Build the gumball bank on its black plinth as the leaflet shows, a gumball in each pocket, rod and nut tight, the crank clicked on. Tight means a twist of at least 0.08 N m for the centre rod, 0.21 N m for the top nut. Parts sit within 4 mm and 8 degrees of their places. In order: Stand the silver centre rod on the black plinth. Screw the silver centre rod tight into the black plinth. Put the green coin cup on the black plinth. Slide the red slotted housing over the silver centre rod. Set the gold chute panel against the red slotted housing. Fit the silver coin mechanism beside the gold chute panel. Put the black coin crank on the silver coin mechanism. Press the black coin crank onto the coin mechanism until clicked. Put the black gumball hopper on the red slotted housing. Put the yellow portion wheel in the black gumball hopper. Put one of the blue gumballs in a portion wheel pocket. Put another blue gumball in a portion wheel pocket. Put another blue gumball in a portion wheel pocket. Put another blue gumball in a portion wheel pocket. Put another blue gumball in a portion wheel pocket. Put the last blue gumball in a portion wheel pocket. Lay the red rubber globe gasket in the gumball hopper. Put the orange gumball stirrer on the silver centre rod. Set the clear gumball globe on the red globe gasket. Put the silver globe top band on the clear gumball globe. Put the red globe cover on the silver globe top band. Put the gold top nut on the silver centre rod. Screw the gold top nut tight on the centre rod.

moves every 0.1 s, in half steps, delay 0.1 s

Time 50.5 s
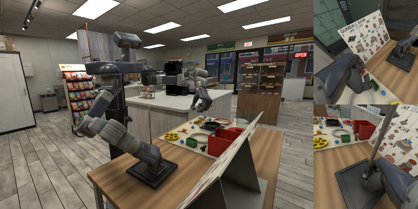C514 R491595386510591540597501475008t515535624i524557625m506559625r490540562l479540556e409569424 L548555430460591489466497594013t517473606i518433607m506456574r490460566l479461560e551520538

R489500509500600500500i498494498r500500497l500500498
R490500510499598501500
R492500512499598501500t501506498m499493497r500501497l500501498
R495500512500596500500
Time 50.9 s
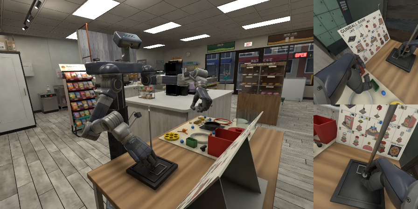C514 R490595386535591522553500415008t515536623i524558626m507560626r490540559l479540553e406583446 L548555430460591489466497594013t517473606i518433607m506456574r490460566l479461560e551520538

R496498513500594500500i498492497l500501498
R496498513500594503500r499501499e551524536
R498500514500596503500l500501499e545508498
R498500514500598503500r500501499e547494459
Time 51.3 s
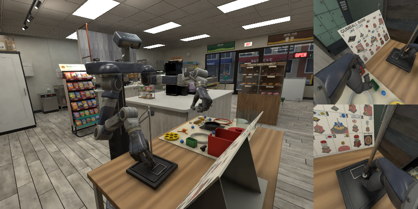C514 R491595387542591493483500401008t515536624i524558625m506559626r490541557l478542551e417589455 L548555430460591489466497594013t517473606i518433607m506456574r490460566l479461560e551520538

R499500513500600503500r500501499e558480426
R502498513500598503500r500502499e576470415
R500496511500566503500t499507498m500495498e562476443
R499496510500526503500e529488475
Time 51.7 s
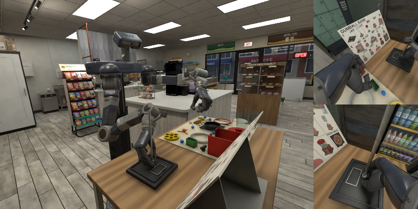C514 R491595387529591469426500432008t516535624i524558625m506558625r490543556l478542551e430585442 L548555430460591489466497594013t517473606i518433607m506456574r490460566l479461560e551520538

hold
hold
Rt499507498i499494498m500496498
R497498509501496501500t500503499i500498499m500499499
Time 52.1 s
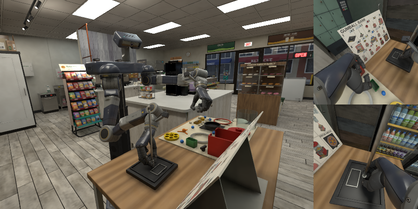C514 R491595387528591468425500434008t516534624i524558625m506558625r490543556l478542551e430585441 L548555430460591489466497594013t517473606i518433607m506456574r490460566l479461560e551520538

R497498509501492501500t500499500i500501500m500501500
R496498507500486503500t500498500i500502500m500502500
R496498504500466503500t500497500i499502500m500503500
R494500500501442501500t500496500i499503499m500504500
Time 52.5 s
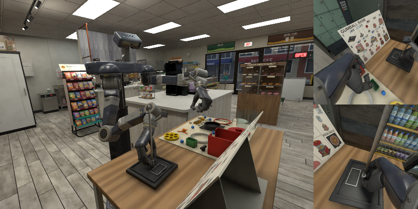C514 R490595387532591472434500425013t516532624i524561626m506560625r490543556l478542551e427586444 L548555430460591489466497594013t517473606i518433607m506456574r490460566l479461560e551520538

R494502497501420501500t500496500i499505499m500506500r500498503l501498502e444520560
R497502497500402500500r500499503l500499503
R498498496500398500500r500498506l501498505e452502531
R500498494497402500500r500499504l500499504
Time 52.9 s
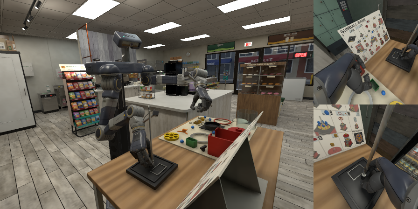C514 R490595387541591499496501400022t516529624i523566625m506566625r490542560l478541554e415589455 L548555430460591489466497594013t517473606i518433607m506456574r490460566l479461560e551520538

R501500493497402500500r500500502e443470452
R501500493500402500500r500500502l500500502
R500500494500402500500r500500502
R503500494501396499500r500500502l500500502
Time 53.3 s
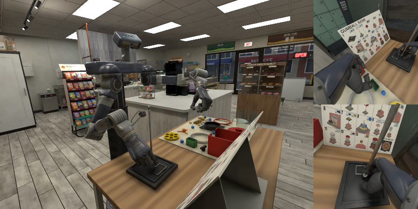C514 R490595386531591527564501423022t516529624i523566625m506565625r490541563l478540558e405580441 L548555430460591489466497594013t517473606i518433607m506456574r490460566l479461560e551520538

R505498494501390499500r500500502
R508498497501388499500t499499500l501500501
R511498500500390500500m500503501
R511498502500390500500i500499501r500499501l501499501
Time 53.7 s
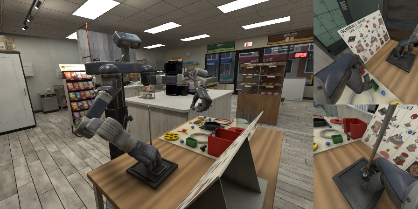C514 R490595385501591542600501496022t515528624i523566625m506563624r490541565l479540559e413563418 L548555430460591489466497594013t517473606i518433607m506456574r490460566l479461560e551520538

R512498505501390499500m501504502
R510498507501390499500m501505502e640408447
R509496508500408500500m500504502e629422473
R503494506500452500500e576458492
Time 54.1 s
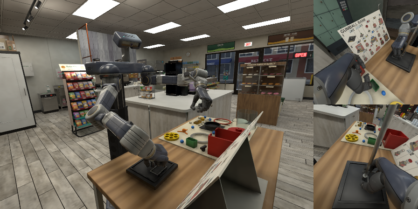C514 R492595386472591531573500568024t515528624i523566626m507568626r490540566l479539560e440545406 L548555430460591489466497594013t517473606i518433607m506456574r490460566l479461560e551520538

R497496506500486500500m500499500
R494496503m500498499
hold
hold
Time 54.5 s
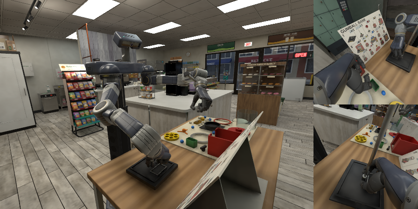C514 R492595386470591530569499572023t515528624i523565626m507566625r490540566l479539560e442544406 L548555430460591489466497594013t517473606i518433607m506456574r490460566l479461560e551520538

R502500504499502501500t500503501i501494500m500495500
R503500503499506501500
R500500503499506501500t500504500i500493499m500495500
R497498503497506500500t500506500i500493500m500495500
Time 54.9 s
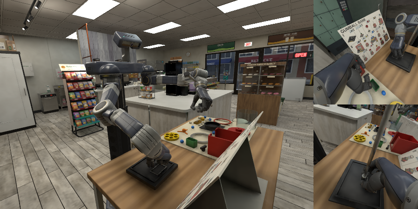C514 R492595385470591530571500570015t515530625i524559626m506561625r490540566l479539560e441544406 L548555430460591489466497594013t517473606i518433607m506456574r490460566l479461560e551520538

R497498503499508499500i500494500m500495500
R497498503500514500500t500505500i500500499m500495500
R496498502500526500500t500500499m500494500
R496498502500542500500t501506498i499494498m500498498l500500499
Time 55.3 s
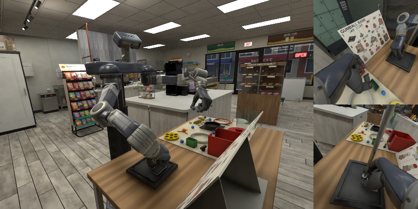C514 R492595385474591533579501561010t514533625i524558625m507557626r490540566l479539560e436547407 L548555430460591489466497594013t517473606i518433607m506456574r490460566l479461560e551520538

R493498502500558500500t502510497i498490498m499497497r500500497l500500498
R490500502500572500500t502512497m499497497l501500497e411552531
R487500502500586500500t503512497m499495498r500500497
R489500503500596500500t503513496i498492497r500500497l501501497
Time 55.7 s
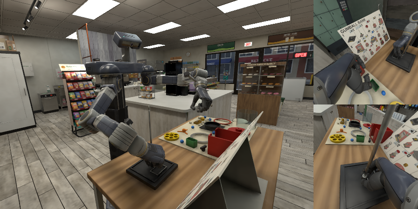C514 R491595385494591542599501512007t513535624i524556626m506558625r490540563l479539557e417559414 L548555430460591489466497594013t517473606i518433607m506456574r490460566l479461560e551520538

R489502506499600501500r500500497
R489502506499600501500t504511497i498491497r500500497l500500498e440568591
R489502509500600500500m500493497r500500497l500500498e461562592
R490502510500598500500e488562592
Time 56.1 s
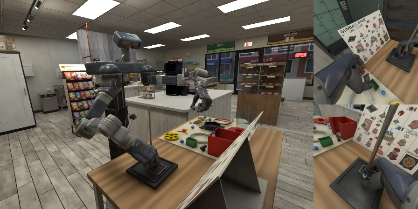C514 R491595386525591534580501440007t513536624i525556626m506559626r490540559l479539554e403574434 L548555430460591489466497594013t517473606i518433607m506456574r490460566l479461560e551520538

R493502513500596500500m500492496r500501498l500501498
R496500513501596501500
R498500514501594501500
R498498514499594501500t504510497r499501499l500501499
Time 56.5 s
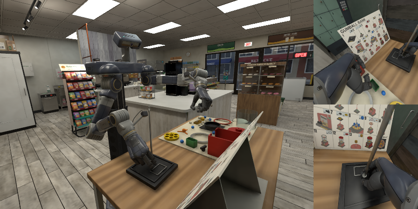C514 R490595386541591509519501402007t514536624i525556626m506559626r490541558l479540552e410587452 L548555430460591489466497594013t517473606i518433607m506456574r490460566l479461560e551520538

R499500516500596503500e554512501
R500500514501598501500e551494457
R502500513500600503500i497490496r500501499l500501499e564480428
R505500513500598503500e579472421
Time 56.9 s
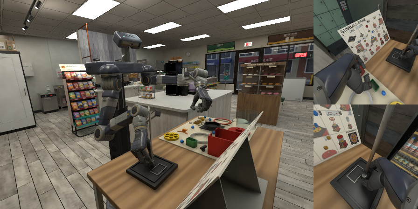C514 R490595387536591479447501415007t516535624i525556626m507558625r490542557l478541551e422587447 L548555430460591489466497594013t517473606i518433607m506456574r490460566l479461560e551520538

R503498511499566501500
R502496510
R499496507500504500500
hold
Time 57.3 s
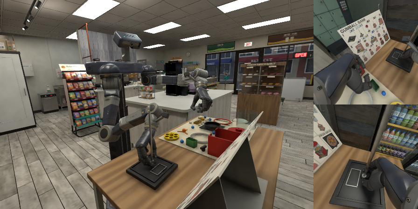C514 R491595387528591468424500435007t516535624i525556626m506558625r490542556l478542551e430584440 L548555430460591489466497594013t517473606i518433607m506456574r490460566l479461560e551520538

hold
R500496506501496501500t501510497i497492498m500494498r500501500
R500496506501494501500t500504499i499497499m500498499
R499496507500492500500t500499500i500500499m500501500r500499500
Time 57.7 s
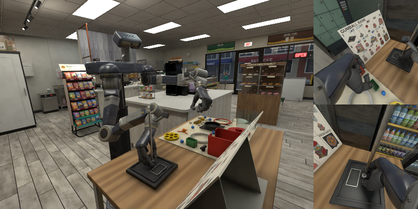C514 R491595387528591469425500434008t516535625i525557627m507558626r490543556l478542551e430584440 L548555430460591489466497594013t517473606i518433607m506456574r490460566l479461560e551520538

R497498506500486500500t500498500i500501499m500502499r500499500
R497498503500466500500t500496500i500502500m500503500
R497500500500442500500t500496500i500503500m500504500e450516539
R494500497501418501500t500495500i500508499m500506500r500500503l500499503
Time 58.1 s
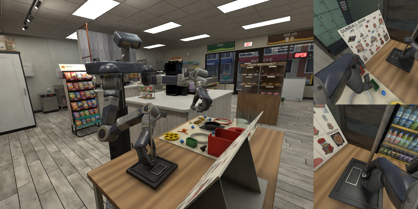C514 R491595387535591477444501417015t516531625i525561626m507561625r490542556l478542551e423587446 L548555430460591489466497594013t517473606i518433607m506456574r490460566l479461560e551520538

R496500496500402500500i498507499r500499504e441514557
R497498494499398499500i498504499r500497504l501498506
R498496493499402499500i499500500r500499506l500499503
R501496493499404499500t499500500l500500503e440464455
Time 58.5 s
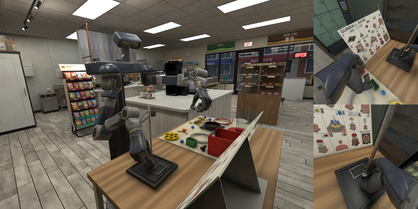C514 R490596387540591507514502401024t516528625i524567625m507566625r490539562l478540556e411587452 L548555430460591489466497594013t517473606i518433607m506456574r490460566l479461560e551520538

R501498493500402497500i500499500l500500502
R501498493501400499500r500500502
R503498494500396497500
R507498496500392497500m500502502l501500501
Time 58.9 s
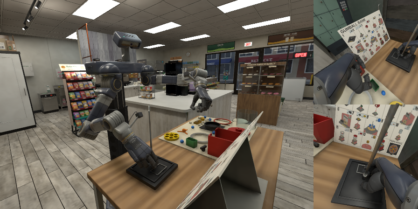C514 R490596386524591534578502438022t515528625i524566625m506563624r490540565l478540558e402574434 L548555430460591489466497594013t517473606i518433607m506456574r490460566l479461560e551520538

R510498495501390499500m500503502
R511498500501390499500m500504502l500499501
R511500502500390497500m500506502l500499501
R512500505500390497500m500506503
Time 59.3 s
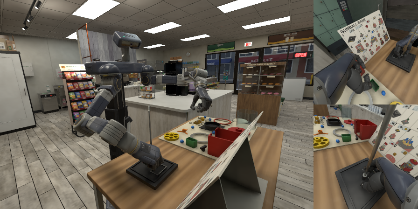C514 R491595385492591541599501516022t515528625i524566625m506562624r490540566l478539559e418558413 L548555430460591489466497594013t517473606i518433607m506456574r490460566l479461560e551520538

R510500507500390500500m500507503
R509498508500408500500m500507503
R506496505500450500500
hold
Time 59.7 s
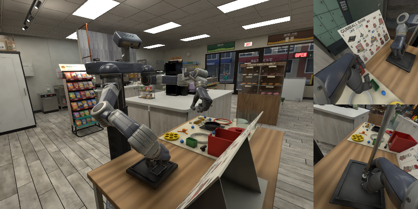C514 R492595386470591529570500571025t515528625i524566625m506569627r490540566l479539560e442544407 L549555430460591489466497594013t517473606i518433607m506456574r490460566l479461560e551520538

hold
R496498504m500500499
Rm500497498
Rt500506500i500495500m500492499
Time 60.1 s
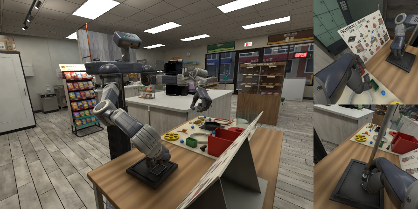C514 R492595385469591529570501572025t515528625i524566625m506569626r490540566l479539560e442544407 L548555430460591489466497594013t517473606i518433607m506456574r490460566l479461560e551520538

R502496504500502500500
R499496504501504499500i500495500m500494500
R496496504501504499500t500503500i500495500m500494499
R497498503500506500500t500500499i500495500m500494500
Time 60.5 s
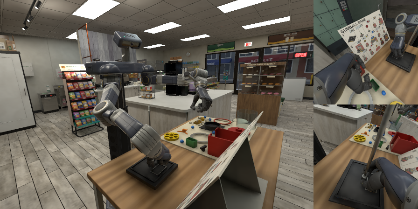C514 R492595386470591530571500570012t514533625i524560625m506560626r490540566l479539560e441545407 L548555430460591489466497594013t517473606i518433607m506456574r490460566l479461560e551520538

R499498504499510501500i500495500m500494500e489498498
R497498503500518500500t501503499i500499499m500499499
R494498500500530500500t501509498i499499499m500499498r500500499l500500499
R493498502500546500500t502513497i499497498m500497497r500500497l501500497
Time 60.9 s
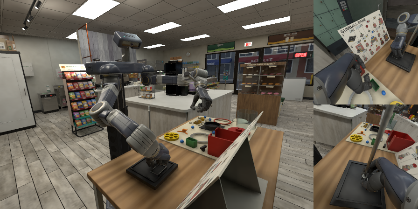C514 R492595386474590534581500559010t515533624i524558625m507558625r490540566l479539559e435547407 L548555430460591489466497594013t517473606i518433607m506456574r490460566l479461560e551520538

R493498502499564499500t501509498
R492498503499578499500r500500497l501501497e404556536
R492498503500588500500r500500497l501500497e401562553
R490500505500596500500t502508498i499495499m499495498r500500497l500500498e409568571
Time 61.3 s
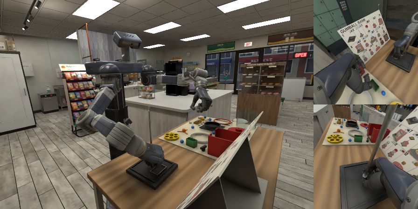C514 R491595385497591542600500506008t514535624i524558625m507559625r490540562l479540556e414559415 L548555430460591489466497594013t517473606i518433607m506456574r490460566l479461560e551520538

R489500506500600500500t502509498m499494498r500500497l500500498
R489500509500600500500t502510497i499494498r500501497l500500498
R490500510501598501500m500493497l500501498
R493500510501598501500l500501498
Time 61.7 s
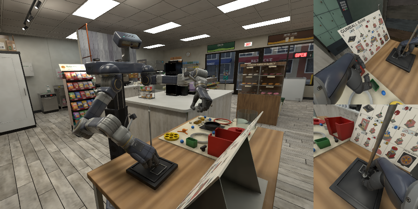C514 R490595386527591532577500436008t514537624i524559625m506560626r491540558l479540553e401574435 L548555430460591489466497594013t517473606i518433607m506456574r490460566l479461560e551520538

R495500512499596501500t502508497m499492496r499501498
R496500513499594501500
R496500513501594501500e554542553
R498498514501596501500i498493498r500502499l500501499e559526525
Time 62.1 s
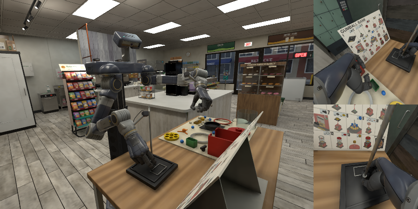C514 R491595386542590506514500401008t514536624i524559625m506559625r490541556l478540552e409586452 L548555430460591489466497594013t517473606i518433607m506456574r490460566l479461560e551520538

R499500513500598503500e559510489
R500500514500598503500e562494451
R500500514500600503500e574480424
R502498513500592503500e582472426
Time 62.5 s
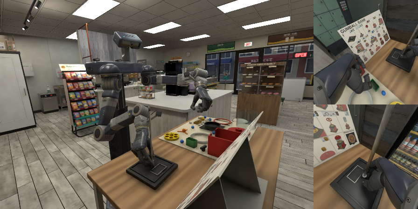C514 R491595387536590476443501418008t515536624i524559626m506559625r490543556l478541551e423586445 L548555430460591489466497594013t517473606i518433607m506456574r490460566l479461560e551520538

R502496510500554503500e558480456
R499496507500518503500
hold
Rt501509498i498492497m501495498
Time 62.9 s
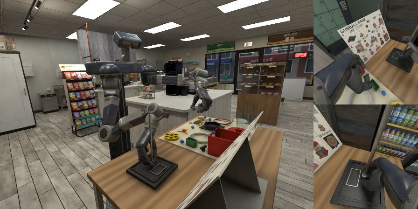C514 R491595387528590468424500435008t515535624i524559626m505558625r490543556l478541551e430584440 L548555430460591489466497594013t517473606i518433607m506456574r490460566l479461560e551520538

R499498507501498501500t500507499i499495498m500496499
R499498507501496501500t500502500i500498500m500499500
R497498506501494501500t500499500i500501500m499501500
R497498506501492501500t500498499i499502499m500502499
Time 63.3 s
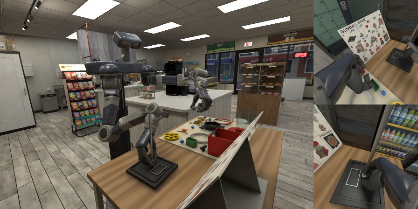C514 R491595387529591469426500433009t515535625i525560626m505558625r490543556l478541551e429584440 L548555430460591489466497594013t517473606i518433607m506456574r490460566l479461560e551520538

R499498504499486501500t500497499i499503499m500504499
R497500500499464501500t500495499i500504499m500505500
R494502497501440501500t500495500i500505500m500505501r500499502l500499501e448514539
R494502497503418500500i500503500r500498506l501498505
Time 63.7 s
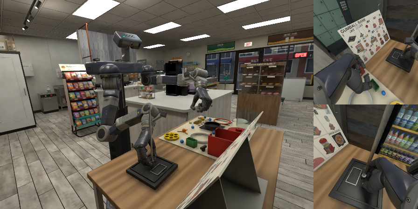C514 R491595387535591478446500416019t515530623i524565625m505563625r490543556l478541551e422586445 L548555430460591489466497594013t517473606i518433607m506456574r490460566l479461560e551520538

R496498496500404500500t500498501m501502501r500499505l500499504e438510555
R497496494499400499500i500499500r500499503l501499506
R500498494499402499500r500498503e440480485
R501500493500404500500m500501500r500498503l501499504
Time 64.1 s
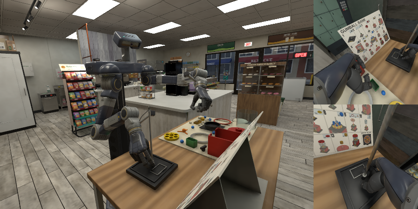C514 R491595387541591507516500401023t515528624i524566625m506565626r490540562l479539558e409586451 L548555430460591489466497594013t517473606i518433607m506456574r490460566l479461560e551520538

R500500494501404499500r500499503l500500502
R500498494501402499500
R503498494501396499500r500501501
R508498494501392499500r500501501
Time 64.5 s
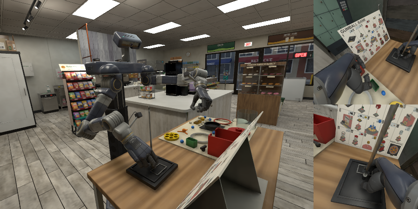C514 R490595386524591534580501440022t515528624i524566625m506564624r490539565l479539560e401573433 L548555430460591489466497594013t517473606i518433607m506456574r490460566l479461560e551520538

R511498497501390499500m500503501r500501501
R511498500501390499500
R511498502501390499500m501505502e607414411
R512498505500390500500
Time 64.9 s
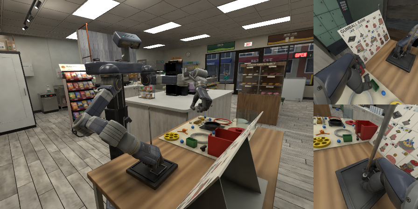C514 R491595385492591542598500519022t515528624i524566625m506563624r490540566l479539560e418556412 L548555430460591489466497594013t517473606i518433607m506456574r490460566l479461560e551520538

R510500507500390500500m500506503
R509498508500410500500m500505502
R504494507500454500500
hold
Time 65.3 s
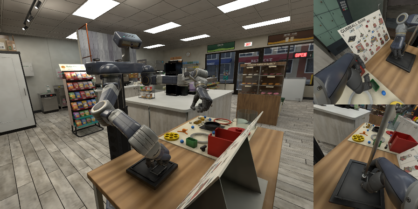C514 R492595386470591530570500572024t515528624i524566625m507569626r490540566l479539560e442543406 L549555430460591489466497594013t517473606i518433607m506456574r490460566l479461560e551520538

Rm500498499
R496498504m500497499
hold
Rt500504500i500496500m500496500
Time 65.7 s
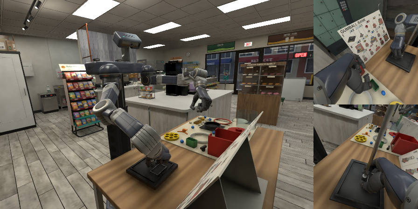C514 R492595386470591529569500572023t515528624i524566625m507567626r490540566l479539560e442543406 L548555430460591489466497594013t517473606i518433607m506456574r490460566l479461560e551520538

R502498504499502501500t500505500i500495500m500494500
R499498504499504501500t500505500i500495500m500494500
R496498504500506500500t500505500i500495500m500494500
R497498503500506500500t500499500i500495500m500494500
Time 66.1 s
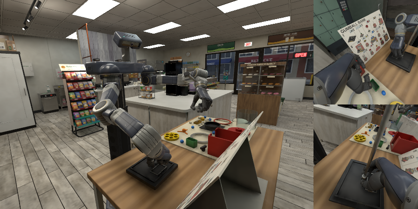C514 R492595386470591530571500570012t515533625i524560626m507560626r490540566l479539560e441544406 L548555430460591489466497594013t517473606i518433607m506456574r490460566l479461560e551520538

R499498504500508500500t500499500i500494500m500494500
R499498504500512500500t500502500i499499500m500498499
R496498502499526499500t501508498i499499499m499498498r500500499l500500499
R494498500499540499500t501513496i499498498m499496497r500500497l501500497e444522505
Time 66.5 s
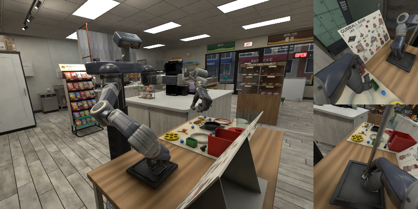C514 R492595386474591533579501561010t515532625i524557626m507557626r490540566l479539559e436546406 L548555430460591489466497594013t517473606i518433607m506456574r490460566l479461560e551520538

R492498500500556500500t501511497m500497498
R493498502500572500500t501508498i499496499r500500497l501501497
R492498503500584500500t502508498i499495499m500495498r500500497
R490500505500594500500t502509497i499494498m499494497r500500497l500500498e400564563
